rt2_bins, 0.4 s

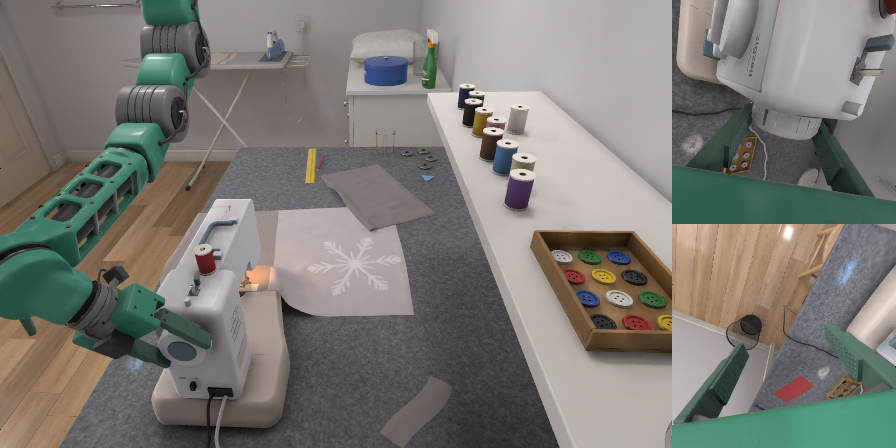R 228 -238 223, 0 0 -100, 0 100 0, 104. L 444 10 232, 13 56 -82, 53 66 54, 74. Base. Camera 936 -46 738, -69 47 -55, 58 81 -3

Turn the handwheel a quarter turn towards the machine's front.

0 128 128 128 128 128 128 0 128 128 128 172 93 124 97 128 128 128
